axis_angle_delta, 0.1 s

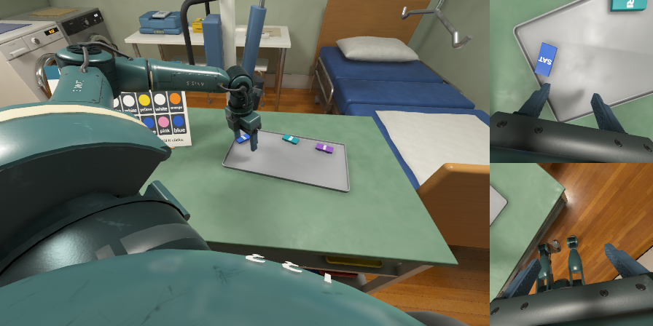R 375 -180 345, 0 0 -100, 0 -100 0, 110. L 448 414 62, 11 -1 -99, -7 -100 1, 71. Base. Head 45 47. Camera 86 56 499, 48 48 -73, 71 -71 0

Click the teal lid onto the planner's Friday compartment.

right position: 0.0 0.0 0.0
left position: 4.7 -2.7 0.0; rotation: 0.00 -0.38 0.92 5.4
base: 0.0 0.0 0.0
